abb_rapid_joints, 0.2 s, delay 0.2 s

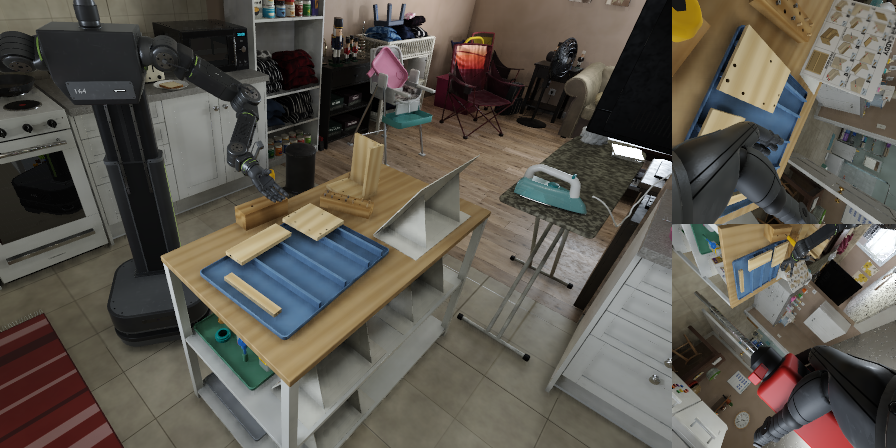R joints 136 95 -113 127 -67 27 75, 488 -287 1398, 100 5 -4, -5 99 -10, 32, tips 13 -3 105, 21 44 100, 4 38 100, -12 40 99, -24 48 90. L joints -12 60 -15 102 154 50 72, 496 519 1028, 91 31 26, -8 -48 87, 81, tips 13 11 103, 18 -89 104, 3 -90 106, -10 -90 102, -23 -88 86. Torso joints 871. Base. Camera 1587 342 1646, -77 28 -57, 29 95 7
T_ROB_R: MoveAbsJ [135.7,95.5,-112.5,126.8,-66.9,26.9,75.4], vmax, fine, tool0;
T_ROB_R: g_MoveTo 31.5;
T_ROB_R: Set_thumb [13.2,-2.8,105.5];
T_ROB_R: Set_index [21.3,44.4,99.9];
T_ROB_R: Set_middle [3.8,38.1,99.9];
T_ROB_R: Set_ring [-12.1,39.8,98.8];
T_ROB_R: Set_little [-23.7,47.8,89.5];
T_ROB_L: MoveAbsJ [-11.7,59.7,-14.6,101.9,153.6,50.4,71.5], vmax, fine, tool0;
T_ROB_L: g_MoveTo 80.6;
T_ROB_L: Set_thumb [12.9,11.0,102.9];
T_ROB_L: Set_index [17.6,-89.4,104.1];
T_ROB_L: Set_middle [3.0,-89.8,105.6];
T_ROB_L: Set_ring [-10.2,-89.7,102.2];
T_ROB_L: Set_little [-23.4,-87.9,85.5];
Set_torso [871.0];
Set_base [0.0,0.0,0.0];

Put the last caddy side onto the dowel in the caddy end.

T_ROB_R: MoveAbsJ [135.8,95.4,-112.4,126.7,-67.0,27.1,75.6], vmax, fine, tool0;
T_ROB_R: g_MoveTo 16.6;
T_ROB_R: Set_thumb [9.7,22.8,107.8];
T_ROB_R: Set_index [16.3,31.6,92.8];
T_ROB_R: Set_middle [4.6,31.4,94.8];
T_ROB_R: Set_ring [-8.5,31.6,93.2];
T_ROB_R: Set_little [-20.3,41.5,86.5];
T_ROB_L: MoveAbsJ [-4.9,44.7,-7.2,96.0,152.1,53.8,86.2], vmax, fine, tool0;
T_ROB_L: Set_thumb [13.0,10.4,103.4];
T_ROB_L: Set_index [17.8,-88.8,104.0];
T_ROB_L: Set_middle [2.9,-90.0,105.6];
T_ROB_L: Set_ring [-10.2,-89.4,102.3];
T_ROB_L: Set_little [-23.3,-88.1,85.5];
Set_base [-0.1,-0.1,0.0];
